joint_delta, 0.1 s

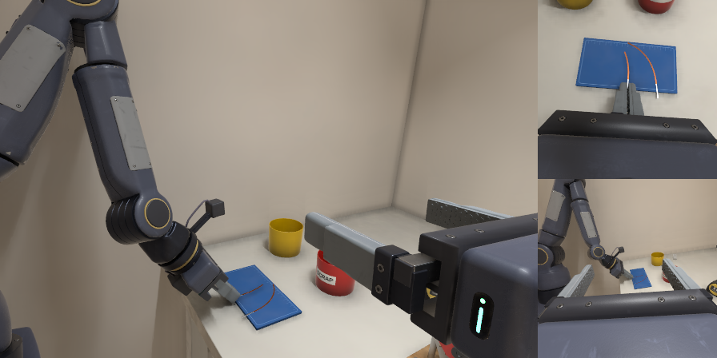R joints 16 26 12 98 59 80 60, 451 -72 288, -6 99 -10, 100 6 -2, 110. L joints 12 29 7 141 32 -39 141, 424 243 18, 64 11 -76, 16 -99 0, 2. Torso joints 473. Camera 277 -252 384, 37 88 -28, 93 -37 6

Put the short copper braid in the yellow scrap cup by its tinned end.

L499489496500496509486498
